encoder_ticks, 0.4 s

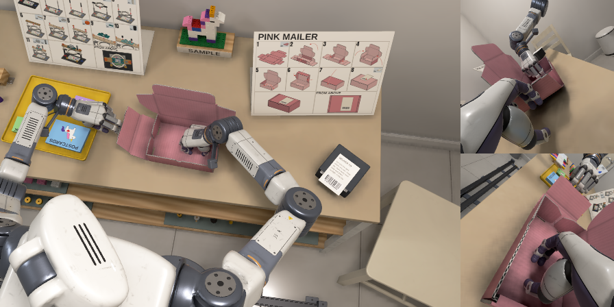R joints 53 27 -78 78 88 -52 -52, 514 -33 16, 0 -1 -100, 0 100 -1, 30, tips 17 21 123, 23 65 124, 6 67 124, -10 43 56, -22 42 51. L joints 23 33 -13 66 99 -88 -93, 509 246 56, 2 -45 -89, -3 89 -45, 42, tips 15 -18 124, 24 -75 125, 6 -75 125, -10 -40 66, -22 -39 60. Torso joints 753. Base. Camera 48 -254 1330, 34 8 -94, 23 -97 0
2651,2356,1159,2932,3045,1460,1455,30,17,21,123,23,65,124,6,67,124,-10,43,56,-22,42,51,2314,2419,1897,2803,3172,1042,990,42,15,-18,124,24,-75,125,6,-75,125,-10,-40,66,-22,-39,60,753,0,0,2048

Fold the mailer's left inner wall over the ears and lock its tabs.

2627,2346,1162,2897,3062,1475,1409,16,16,32,122,23,68,125,6,67,124,-10,43,56,-22,42,51,2312,2376,1910,2835,3206,1051,1028,42,15,-18,124,24,-75,125,6,-75,125,-10,-40,66,-21,-39,60,752,0,0,2048
